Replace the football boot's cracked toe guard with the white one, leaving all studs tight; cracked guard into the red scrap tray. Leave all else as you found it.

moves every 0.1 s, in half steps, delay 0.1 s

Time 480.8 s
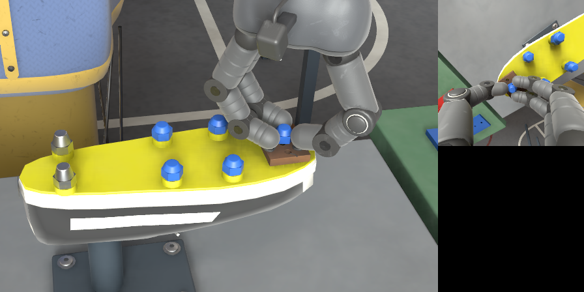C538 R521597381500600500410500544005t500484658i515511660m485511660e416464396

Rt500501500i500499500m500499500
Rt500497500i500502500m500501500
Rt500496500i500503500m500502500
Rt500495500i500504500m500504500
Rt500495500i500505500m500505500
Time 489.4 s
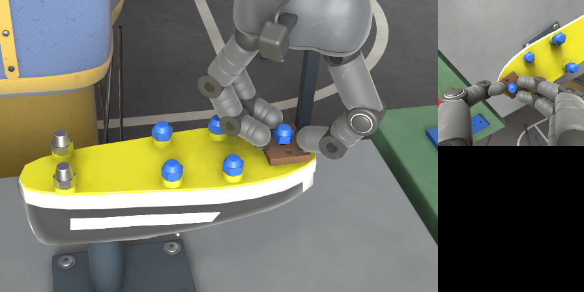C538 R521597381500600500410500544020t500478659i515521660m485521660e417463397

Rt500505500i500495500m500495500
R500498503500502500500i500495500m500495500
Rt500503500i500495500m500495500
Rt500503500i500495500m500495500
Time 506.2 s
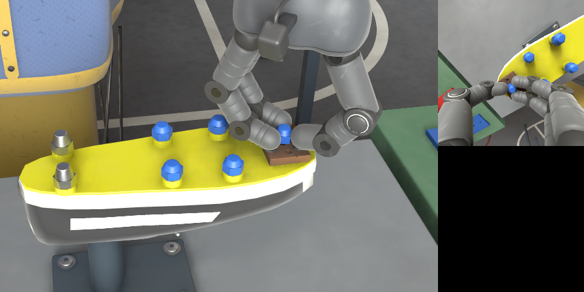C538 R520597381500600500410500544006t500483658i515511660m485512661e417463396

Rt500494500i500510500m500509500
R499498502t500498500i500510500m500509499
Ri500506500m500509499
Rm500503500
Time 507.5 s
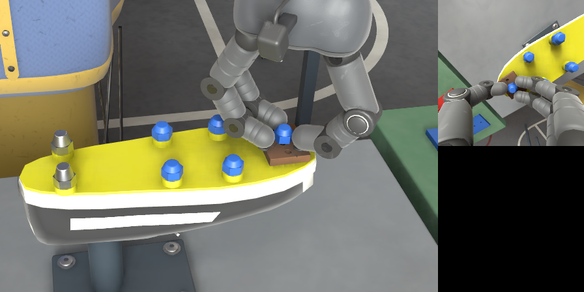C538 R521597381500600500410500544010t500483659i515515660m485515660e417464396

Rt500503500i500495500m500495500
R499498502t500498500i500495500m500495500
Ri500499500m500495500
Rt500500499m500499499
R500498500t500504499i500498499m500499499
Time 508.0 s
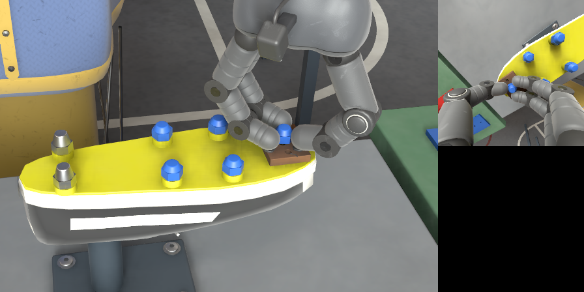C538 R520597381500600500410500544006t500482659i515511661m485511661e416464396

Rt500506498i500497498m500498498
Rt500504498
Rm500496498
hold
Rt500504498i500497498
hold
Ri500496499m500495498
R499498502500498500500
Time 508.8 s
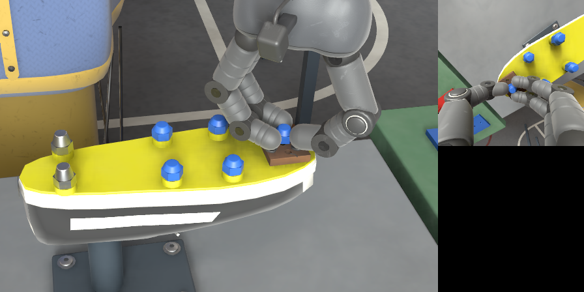C538 R520597381500600500410500544003t500485658i515510659m485511660e417464396

Ri500498499m500496498
Rt500501499i500500499m500499499
Rt500499500i500501500m500501500
Rt500498500i500503500m500503500
Rt500497500i500504500m500504500
Rt500496500i500505500m500505500
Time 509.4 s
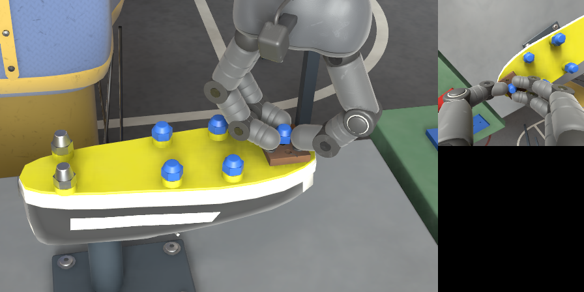C538 R520597381500600500410500544007t500483658i515511660m485513660e417464396

Rt500494500i500508500m500509500
Rt500497500m500508500
Rm500504500
hold
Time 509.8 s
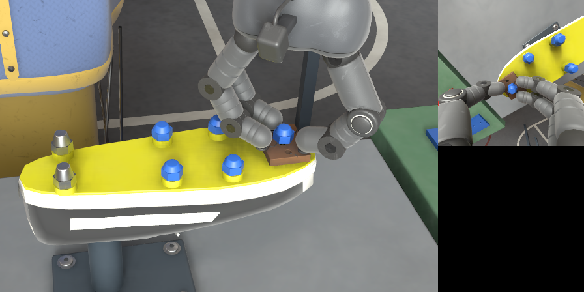C538 R520597380500600500410500544020t500478658i515520660m485522660e416464396

Rm500499500
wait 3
R500496503500502500500t500504500i500496500m500496500
Rt500505500m500495500
R500498503500502500500i500495500m500495500
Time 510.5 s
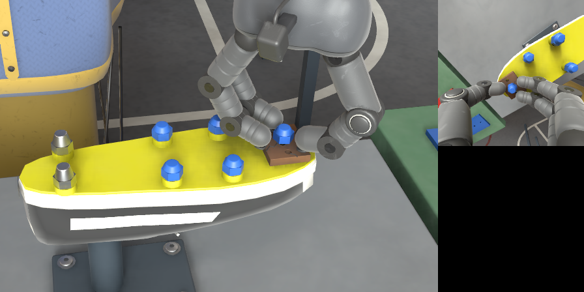C538 R520597381500600500410500544016t500480658i515518660m485519660e416464396

R500498503t500503500i500495500m500495500
Rt500503500i500495500m500495500
Rt500503500i500495500m500495500
Rt500498500i500495500m500495500
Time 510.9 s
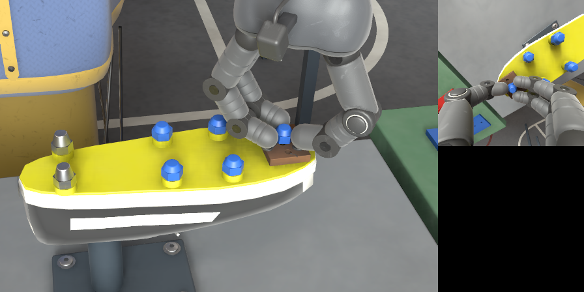C538 R521597381500600500411500545007t500484659i515513660m485513660e416464396

Rt500498500i500500501m500495500
Rt500501499i500500499m500499499
R500498503498498499500t500504499i500499499m500498498
Rt500505498i500497498m500497497
R500498503500498500500t500503499i500498499m500498499
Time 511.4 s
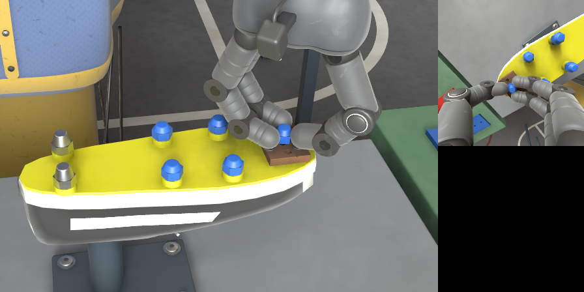C538 R520597381500600500410500544005t500484658i515511660m485511660e416463396

Rt500500499i500499500m500499500
R499498502t500498500i500501500m500501501
Rt500496500i500503500m500503500
Rt500496500i500504500m500504500
Rt500495500i500505500m500505500
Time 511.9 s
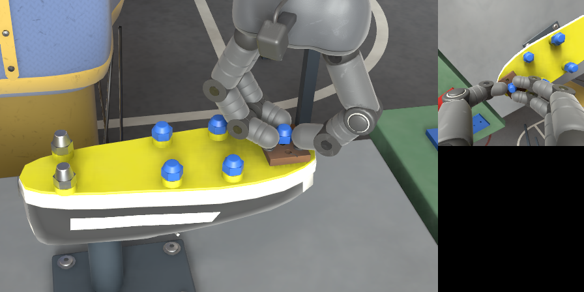C538 R520597381500600500410500544009t500482658i515513660m485513660e416463396

Ri500507500m500508500
Rt500498500
Rm500504500
hold
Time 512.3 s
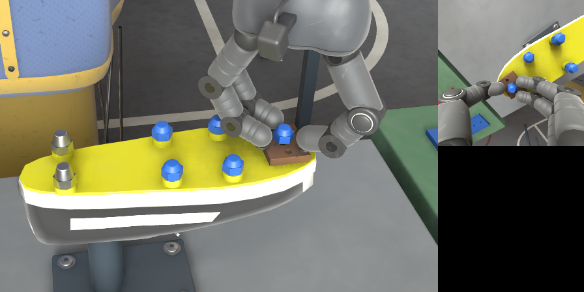C538 R520597381500600500410500544021t500477658i515520660m485521660e416463396

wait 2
R502498501500502500500t500506500i500496500m500495499
Ri500495500
R500498503500502500500t500506500m500495500
Rt500504500i500495500m500495500
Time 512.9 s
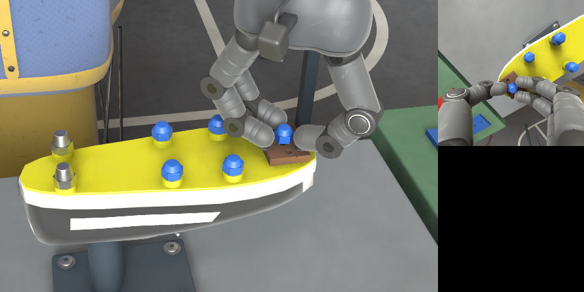C538 R521597381500600500410500544012t500482658i515517660m485517660e416464396

Ri500495500m500495500
Rt500498500i500495500m500495500
Ri500495500m500495500
Ri500501500m500495500
Rt500501500i500499500m500499500
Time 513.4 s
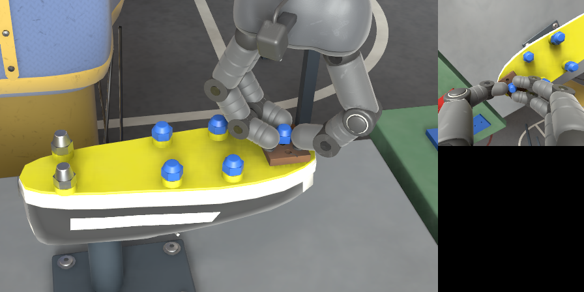C538 R521597381500600500411500545006t500483659i515511660m485512660e416464396

R502498501499498502500t500503499i500498499m500499499
Rt500505498i500496498m500498498
R502498501500498500500i500497498
Rt500501499i500500499m500500499
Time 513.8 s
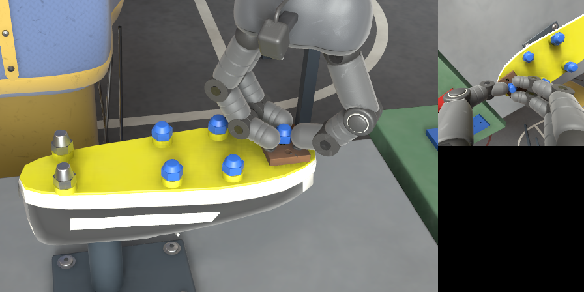C538 R521597381500600500410500544005t500484658i515511660m485511660e417463397

Rt500496500i500505499m500506499
Rt500494501i500509500m500509500
Rt500494501i500509500m500509500
hold
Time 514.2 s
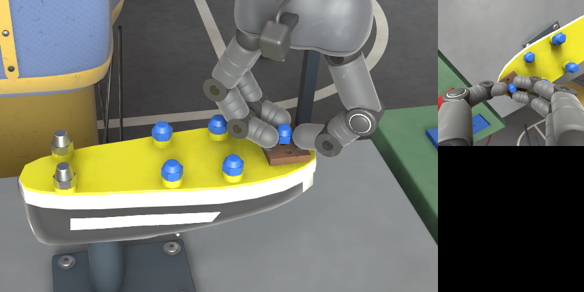C538 R521597381500600500410500544014t500481658i515517660m485517660e417464396

Ri500502500m500502500
hold
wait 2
R498500503
R498500503500502500500t500505500i500496500m500496500
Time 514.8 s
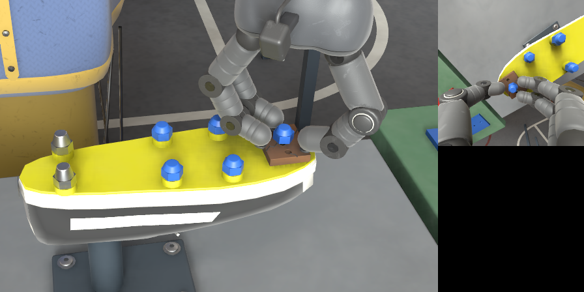C538 R521597381500600500410500544021t500478659i515521660m485521660e417464396

Rt500506500i500495500m500495500
R500498503500502500500m500495500
Rt500504500i500495500m500495500
Rt500503500i500495500m500495500
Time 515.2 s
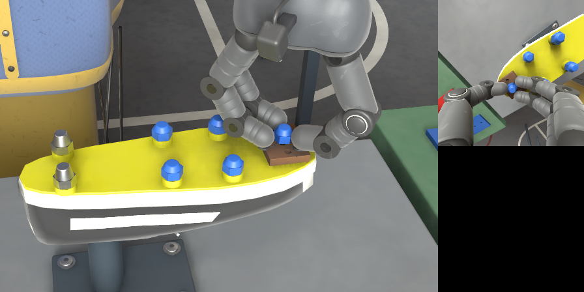C538 R521597381500600500411500545011t500483659i515516660m485516660e417464396

R499498502t500498500i500495500m500495500
Ri500495500m500495500
Ri500501500m500495500
Rt500501500i500500499m500499500
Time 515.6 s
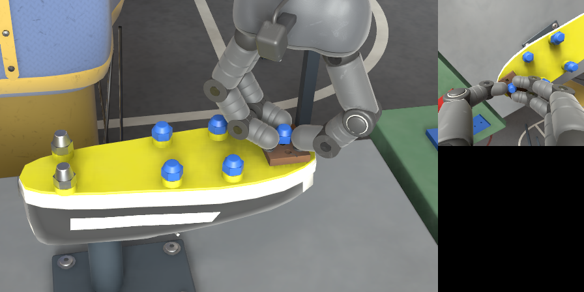C538 R520597381500600500411500545007t500482659i515511660m485511660e417464396

R502498501500498500500t500503499i500499499m500499499
Rt500506498i500496499m500497498
R500498503500498500500i500496499
Rt500502498i500500499m500500498
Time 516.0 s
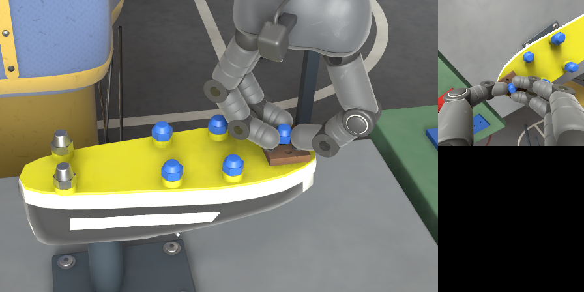C538 R521597381500600500410500544004t500484659i515511660m485511660e417464396

R499498502t500497499i500506500m500506499
Rt500494500i500509500m500509500
Rt500494501i500509501m500509501
hold
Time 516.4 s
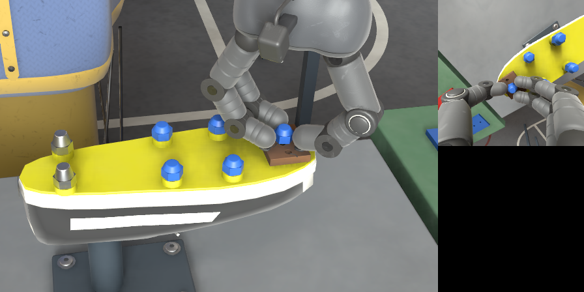C538 R520597381500600500410500544014t500481658i515517660m485517660e417464396

Ri500502500
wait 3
R502498501
R502498501498502499500t500506500i500496501m500495500
hold
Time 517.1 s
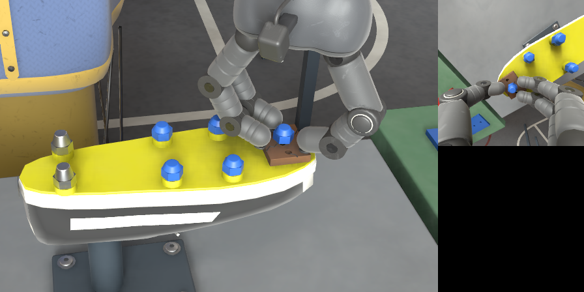C538 R521597381500600500410500544020t500478659i515520660m485521660e417464396

R500498503500502500500t500506500i500495500m500495500
R500498503t500504500i500494500m500495500
Rt500503500i500494500m500495500
Rt500498500i500495500m500495500
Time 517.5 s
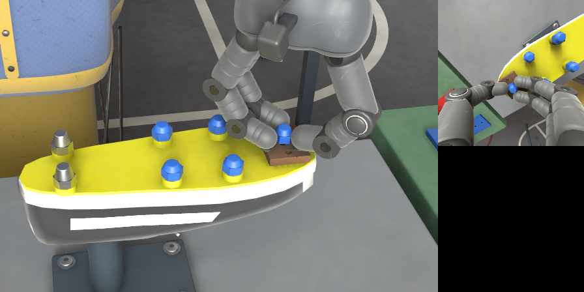C538 R521597381500600500411500545006t500485659i515513661m485514661e416464396

Ri500500499m500494499
Rm500494499
Rt500502499i500498499m500499499
R502498501500498500500t500504498i500496499m500498498
Rt500506497i500495498m500497497
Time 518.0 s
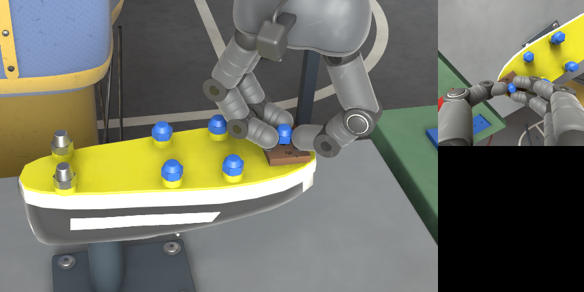C538 R521597381500600500411500545006t500483659i515512660m485511661e416464396

R499498502499498502500t500503499i500497499m500498499
Rt500499500i500499500m500499500
R500498503500498500500t500498500i500502500m500501500
Rt500497500i500503500m500502500
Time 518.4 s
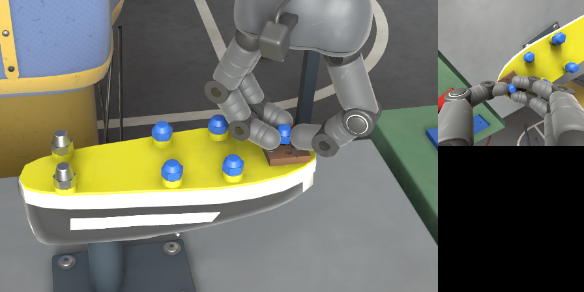C538 R521597381500600500410500544005t500484658i515511660m485511660e417464397

Rt500496500i500505500m500504500
Rt500495500i500505500m500505500
Ri500507500m500510500
Rm500509500
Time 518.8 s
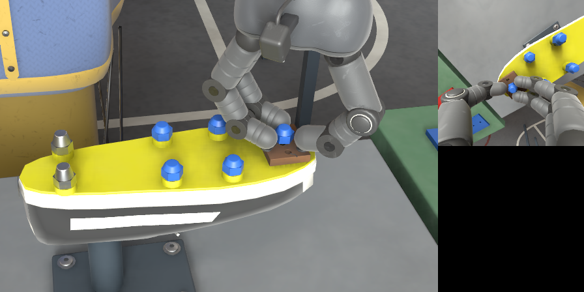C538 R521597381500600500410500543014t500479658i515516660m485515660e417464396

Rm500505500
Ri500501500m500501500
Rm500499500
hold
R499496502500502500500m500499500
R499496502500504500500t500504500i500496500m500496500
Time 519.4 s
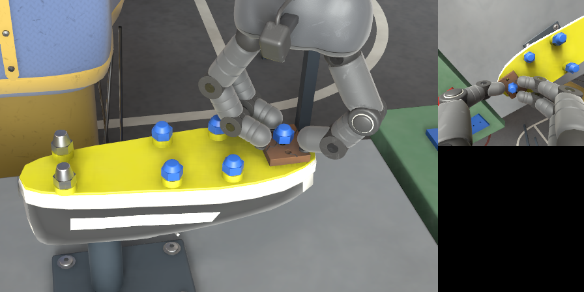C538 R521597381500600500410500543021t500478658i515521660m485521660e417464396

R499498502500504500500t500505500i500495500m500495500
R499498502i500495500m500495500
Rt500503500i500495500m500495500
Rt500503500i500495500m500495500
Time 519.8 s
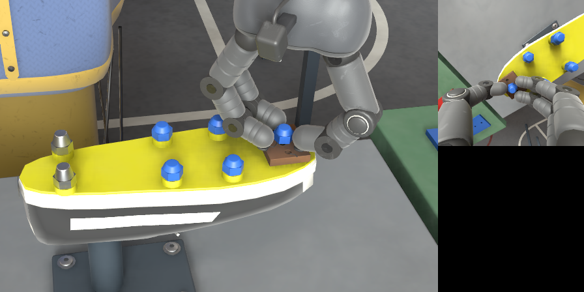C538 R520597381500600500411500545012t500482658i515516660m485517660e416464396

Rt500503500i500495500m500495500
Rt500498500i500495500m500495500
Rt500498500i500495500m500495500
Ri500500499m500494500
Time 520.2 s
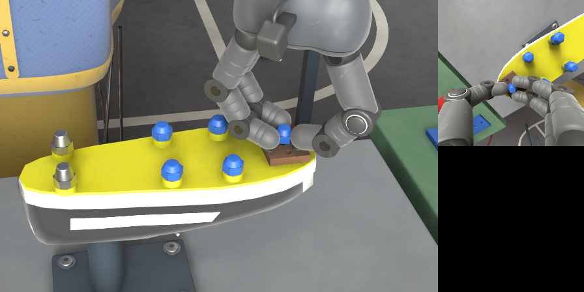C538 R520597381500600500411500545006t500483659i515511660m485512661e416464396

R502498501500498500500t500503499i500499499m500499499
Rt500505498i500498498m500498497
R502498501500498500500m500498498
Rt500499500i500499500m500498500
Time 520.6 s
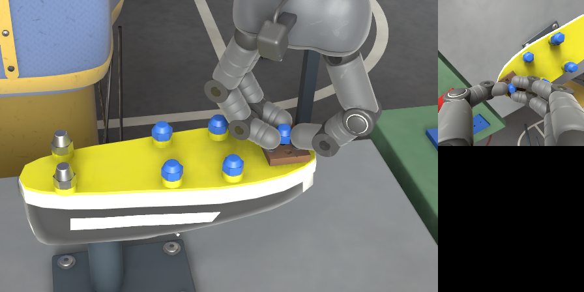C538 R520597381500600500410500544004t500484658i515510660m485511660e416464396

R500498500498498499500t500497501i500501500m500500501
Rt500495500i500502500m500501500
Rt500495500i500504500m500503500
Rt500495500i500505500m500504500
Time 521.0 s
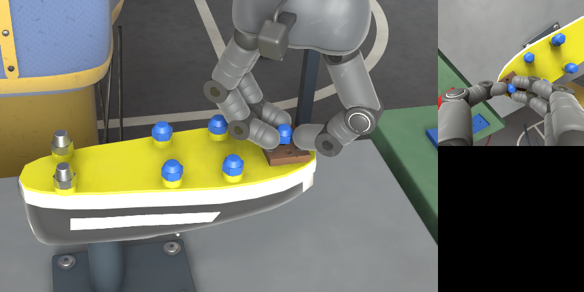C538 R521597381501600500410501543010t500480658i515512660m485513661e416464396

Rt500496500i500510500m500511499
Rt500499500i500507500m500511499
Rt500501500m500509499
Rm500501500
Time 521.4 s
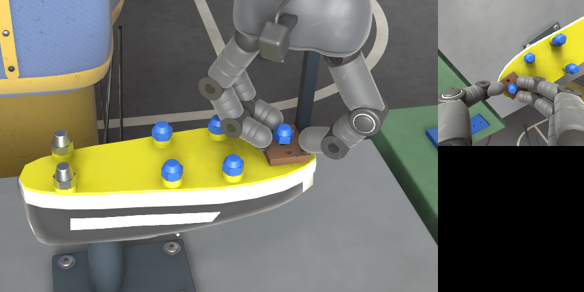C538 R521597380500600500410500543022t500477658i515520660m485523660e416464396

Rm500498500
Rm500497500
hold
R499498504500502500500
R501498506500504500500
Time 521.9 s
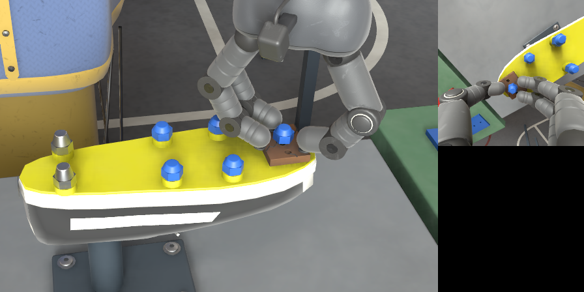C538 R521597380500600500410500543021t500478658i515521660m485521660e416464396

Rt500504500i500495500m500495500
R500498503500502500500
Rt500504500i500495500m500495500
Rt500503500i500495500m500495500
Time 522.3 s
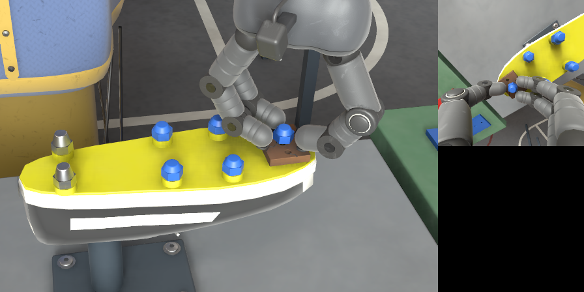C538 R521597381500600500411500545015t500481658i515517660m485518660e416464396

Rt500503500i500495500m500495500
Rt500503500i500495500m500495500
Rt500499500i500495500m500495500
Ri500500499m500495500
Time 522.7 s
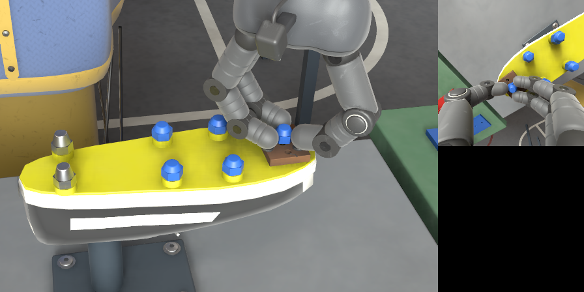C538 R521597381500600500411500545006t500484659i515512661m485512660e416464396

R500498503500498500500t500500499i500499499m500500499
Rt500503499i500498499m500500499
R502498501500496500500t500504498i500496498m500498498
Rt500502499i500498499m500498499
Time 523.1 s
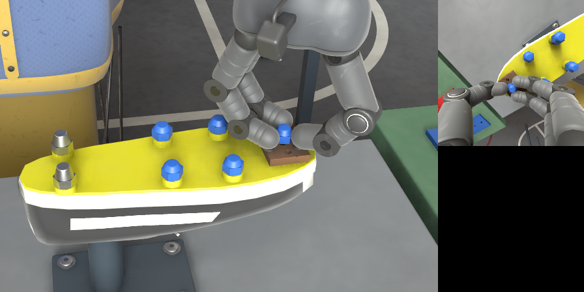C538 R521597381500600500410500544005t500484658i515512660m485511660e416464396

Rt500499500i500501500m500499500
Rt500497501i500502500m500501501
Rt500495501i500503500m500503501
Rt500495500i500504500m500504500
Rt500494500i500508500m500510500
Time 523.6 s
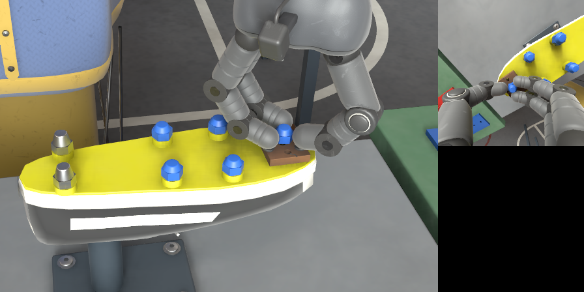C538 R521597381500600500410500543010t500481659i515514660m485512661e416464396

Rt500498500i500508500
Ri500504500m500505500
hold
hold
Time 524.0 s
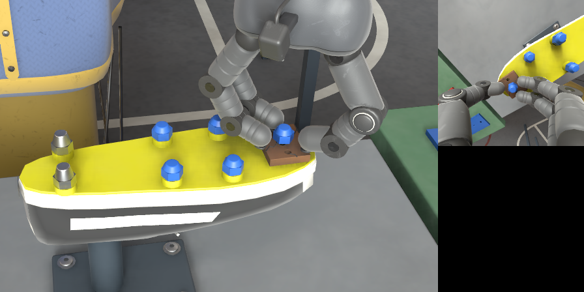C538 R521597381500600500410500543021t500478659i515521660m485521661e416464396

R499498502499502502500
R499496502499504502500t500506500i500495500m500495500
R499496502t500507500m500494500
R499498502i500495500
Rt500504500i500495500m500494500
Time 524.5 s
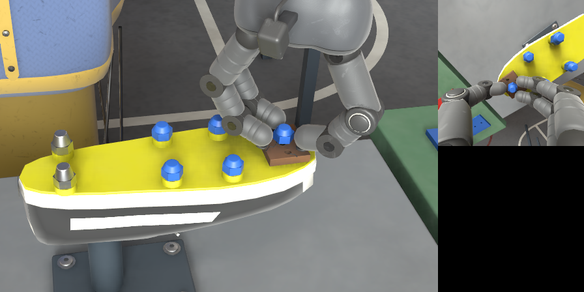C538 R520597381500600500411500545011t500483659i515517660m485516661e417464396

Rt500498500i500495500m500494500
Ri500495500m500494500
Ri500495500m500494499
Ri500494500m500495499
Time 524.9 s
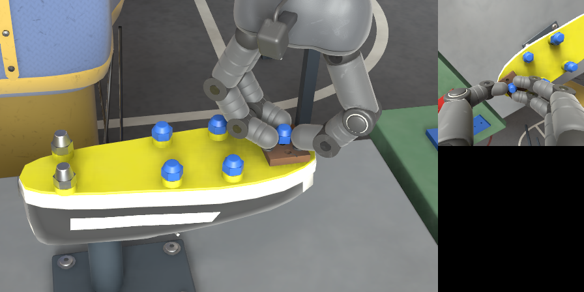C538 R520597381500600500411500545007t500483659i515512660m485512661e417464396

Rt500503499i500499499m500498498
R502498501500498500500t500505498i500499498m500497497
Rt500506497i500498497m500496497
R502498501500498500500t500503498i500498498m500497498
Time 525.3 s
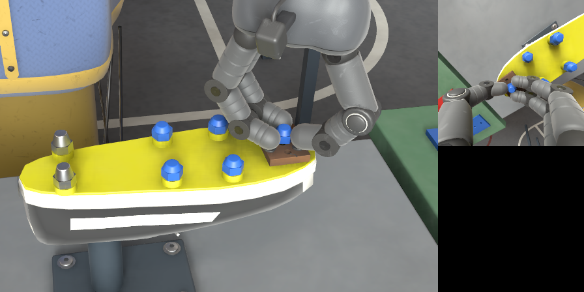C538 R520597381500600500410500544005t500483658i515510660m485510661e417464396

Rt500499500i500499500m500499500
Rt500498501i500501501m500501501
Rt500496501i500502501m500502501
Rt500496500i500503500m500503500
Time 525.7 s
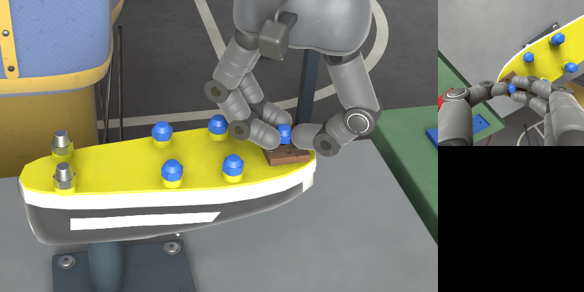C538 R520597381500600500410500544007t500482659i515511661m485512661e417464396

Rt500495500i500505500m500504500
Rt500496500i500511500m500510499
Rt500499500i500510500m500511499
Ri500505500m500507499
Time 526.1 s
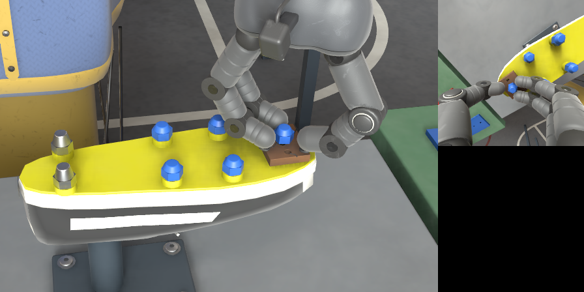C538 R521597381500600500410500544018t500477659i515518661m485518661e417464396

Rm500501500
hold
Rm500498500
hold
R498498503500502500500t500504500i500495500m500496500
Rt500505500m500495500
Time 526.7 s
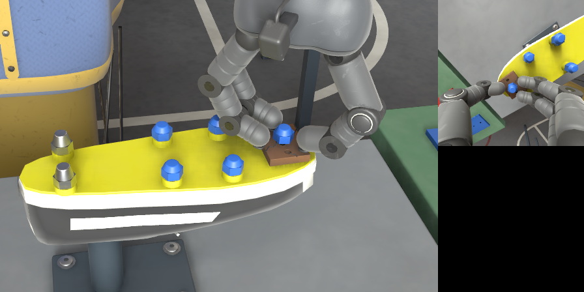C538 R521597381500600500410500544020t500478659i515521661m485521660e417464396

Ri500494500m500495500
Rt500503500i500494500m500495500
Rt500498500i500494500m500495500
Ri500494500m500495500
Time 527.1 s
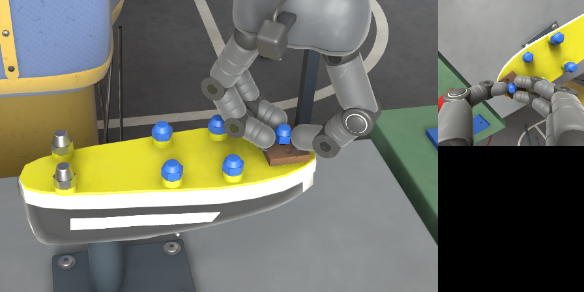C538 R520597381500600500410500544009t500483659i515514661m485515660e417464396

Ri500494500m500495500
Ri500495499m500495500
R502498501t500502500i500499499m500499500
Rt500504499i500498498m500499498
R502498501500498500500t500505498i500497498m500498498
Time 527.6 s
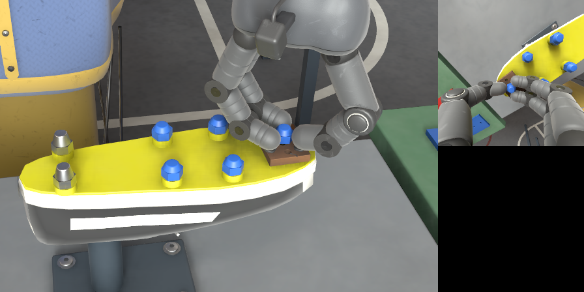C538 R520597381500600500410500544006t500481659i515509661m485511661e417464396

Rt500504497i500496497m500497497
Rt500502498i500499498m500499498
Rt500498500i500506500m500505500
Rt500495501i500511500m500509500
Rt500495501i500511500m500509500
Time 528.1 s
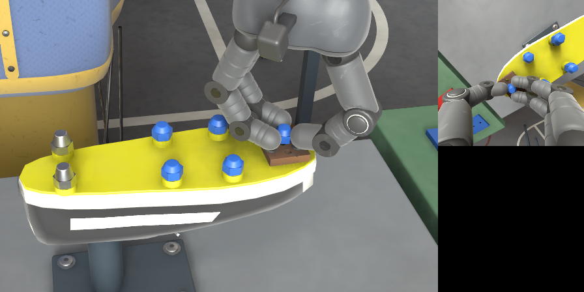C538 R520597381500600500410500544008t500482658i515512660m485513660e417464396

Rm500506501
Ri500503500
hold
hold
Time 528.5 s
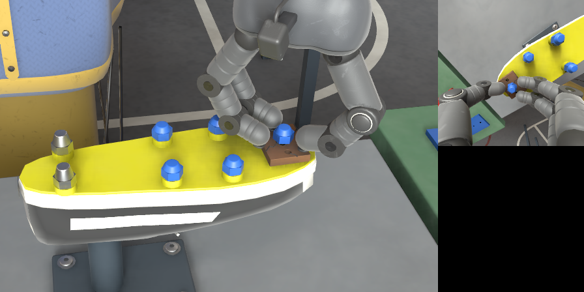C538 R520597381500600500410500544020t500478658i515521660m485521660e417464396

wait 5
R502498501
R502498501500502500500t500505500i500496500m500495499
Rt500506500
Ri500495500m500495500
Rt500504500i500495500m500495500
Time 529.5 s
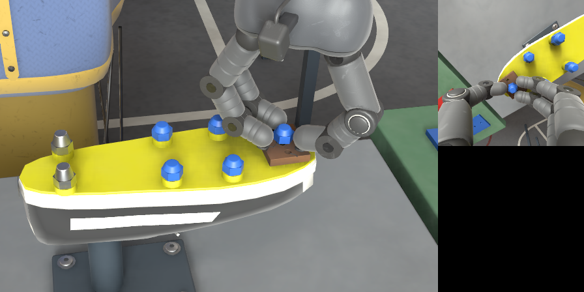C538 R521597381500600500410500544012t500482659i515518660m485517660e417464396

Rt500503500i500495500m500495500
Rt500498500i500495500m500495500
Ri500495500m500495500
Ri500499500m500495500
Rt500501500m500499500
